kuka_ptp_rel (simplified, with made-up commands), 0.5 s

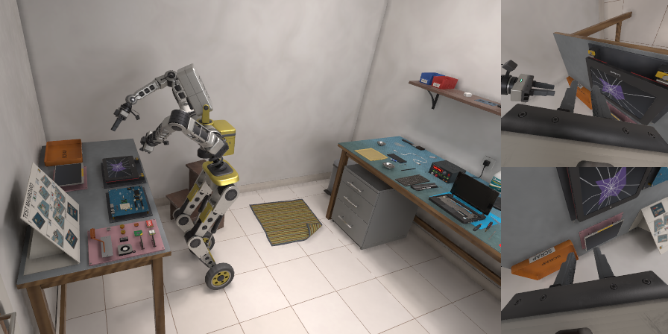R joints -11 132 -3 108 -32 25 1, 494 -339 206, 60 30 -74, -5 94 34, 34. L joints 133 12 -128 121 13 -10 -11, 373 -116 175, 26 -77 -58, 41 63 -66, 26. Torso joints 368. Base. Camera 706 1694 1050, -45 -76 -47, -88 46 10

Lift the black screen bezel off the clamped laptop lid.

R: PTP_REL {A1 -3.09, A2 -0.11, A3 -3.30, A4 3.98, A5 21.37, A6 -17.50, A7 28.59}
L: PTP_REL {A1 -29.72, A2 7.75, A3 17.17, A4 4.37, A5 2.33, A6 -25.41, A7 21.35}
